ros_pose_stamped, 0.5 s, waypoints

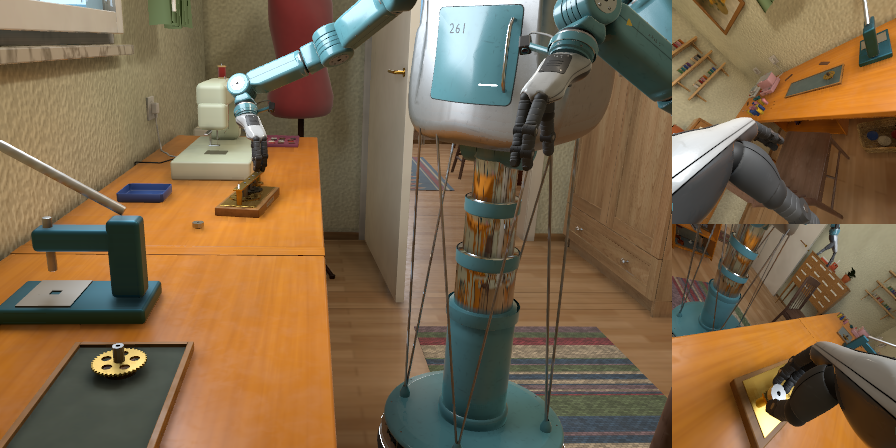R 243 -588 85, 0 -1 -100, 36 93 -1, 19, tips 16 29 124, 25 64 126, 6 64 125. L 407 319 269, 0 0 -100, -98 -20 0, 96, tips 15 12 123, 21 -106 124, 4 -106 125. Base. Camera 1175 748 413, -65 -70 -29, -74 67 2
right_pose: {position: {x: 0.2425, y: -0.5875, z: 0.0847}, orientation: {x: 0.184, y: 0.983, z: -0.003, w: 0.001}}
right_gripper: {position: 0.0194}
right_thumb: {thumb_x: 0.0164, thumb_y: 0.0293, thumb_z: 0.1244}
right_index: {index_x: 0.0246, index_y: 0.0638, index_z: 0.1261}
right_middle: {middle_x: 0.0063, middle_y: 0.0636, middle_z: 0.1251}
left_pose: {position: {x: 0.4070, y: 0.3187, z: 0.2690}, orientation: {x: -0.773, y: 0.634, z: -0.001, w: 0.000}}
left_gripper: {position: 0.0960}
left_thumb: {thumb_x: 0.0152, thumb_y: 0.0120, thumb_z: 0.1231}
left_index: {index_x: 0.0212, index_y: -0.1056, index_z: 0.1242}
left_middle: {middle_x: 0.0041, middle_y: -0.1062, middle_z: 0.1253}
base: {forward: 0.0000, left: 0.0000, turn_left: 0.000}

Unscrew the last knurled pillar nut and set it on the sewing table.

right_pose: {position: {x: 0.2429, y: -0.5861, z: 0.0837}, orientation: {x: 0.416, y: 0.909, z: -0.003, w: 0.000}}
right_gripper: {position: 0.0329}
right_thumb: {thumb_x: 0.0159, thumb_y: 0.0223, thumb_z: 0.1244}
right_index: {index_x: 0.0236, index_y: 0.0714, index_z: 0.1255}
right_middle: {middle_x: 0.0063, middle_y: 0.0707, middle_z: 0.1250}
left_pose: {position: {x: 0.4066, y: 0.3184, z: 0.2696}, orientation: {x: -0.773, y: 0.634, z: -0.001, w: 0.000}}
base: {forward: -0.0001, left: 0.0000, turn_left: 0.000}
